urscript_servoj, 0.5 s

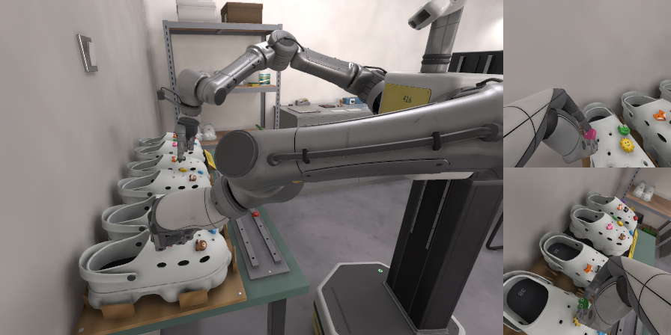R joints 111 26 -114 68 111 -66 138, 795 -32 149, 11 47 -88, 24 -87 -43, 9, tips 16 32 134, 17 66 135, 7 49 68, -11 47 60. L joints 82 85 -90 94 -112 24 -111, 718 367 143, 32 -34 -88, -93 -26 -24, 7, tips 16 -34 134, 17 -67 135, 7 -47 71, -11 -45 63. Torso joints 613. Camera 586 733 430, -3 -92 -39, -100 3 -1
servoj([1.9384, 0.4577, -1.9847, 1.1924, 1.9346, -1.1436, 2.4052]) # right
rq_move(234) # right
set_thumb([0.016, 0.032, 0.134]) # right
set_index([0.017, 0.066, 0.135]) # right
set_middle([0.007, 0.049, 0.068]) # right
set_ring([-0.011, 0.047, 0.060]) # right
servoj([1.4264, 1.4757, -1.5670, 1.6381, -1.9536, 0.4170, -1.9295]) # left
rq_move(238) # left
set_thumb([0.016, -0.034, 0.134]) # left
set_index([0.017, -0.067, 0.135]) # left
set_middle([0.007, -0.047, 0.071]) # left
set_ring([-0.011, -0.045, 0.063]) # left
set_torso([0.613])

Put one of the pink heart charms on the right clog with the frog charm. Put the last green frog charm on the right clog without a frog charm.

servoj([1.8990, 0.3712, -1.9619, 1.0165, 1.9783, -1.2384, 2.4426]) # right
rq_move(255) # right
set_thumb([0.016, 0.043, 0.131]) # right
set_index([0.019, 0.056, 0.132]) # right
set_middle([0.007, 0.048, 0.068]) # right
set_ring([-0.011, 0.046, 0.060]) # right
servoj([1.4267, 1.4760, -1.5669, 1.6390, -1.9533, 0.4170, -1.9295]) # left
rq_move(255) # left
set_thumb([0.017, -0.040, 0.133]) # left
set_index([0.018, -0.061, 0.134]) # left
